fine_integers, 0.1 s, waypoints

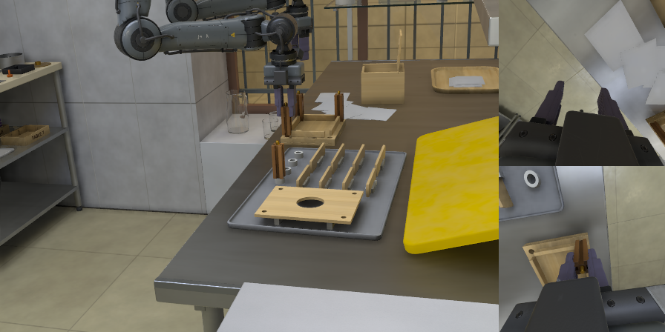R 357 -178 87, 0 0 -100, -95 31 0, 21. L 436 289 142, 0 0 -100, 38 -92 0, 56. Base. Camera 264 -1773 523, -1 94 -34, 100 -2 -7
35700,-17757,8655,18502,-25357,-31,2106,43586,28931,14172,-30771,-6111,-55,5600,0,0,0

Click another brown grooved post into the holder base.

35473,-17768,7889,18407,-25374,-72,6,43593,28918,14188,-30772,-6111,-56,5600,-16,-43,-4
